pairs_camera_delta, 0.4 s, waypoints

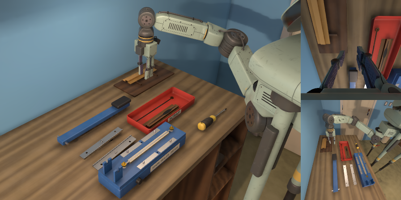R -24 -123 1346, -4 83 56, 76 39 -52, 34. Base. Camera 793, 4 -82 -57

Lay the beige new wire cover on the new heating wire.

position x=-19 y=-78 z=+128 rotation rx=+0.7 ry=-0.1 rz=+0.2 | base forward=+0 left=+0 turn_left=+0.0
